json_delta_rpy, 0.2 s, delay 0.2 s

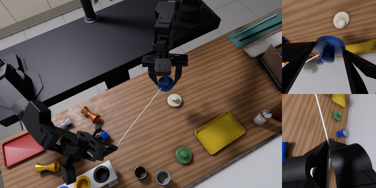R 589 -176 159, 28 60 -75, 74 36 57, 1. L 462 87 160, 37 -15 -92, 53 85 7, 59. Camera 792 -131 826, -44 16 -88, 46 89 -7

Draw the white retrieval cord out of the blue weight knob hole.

{"right": {"position": {"x": 1.0, "y": -3.2, "z": 0.5}, "rotation": {"roll": 0.2, "pitch": 0.0, "yaw": -0.1}, "grip": 0.00}, "left": {"grip": 0.83}}
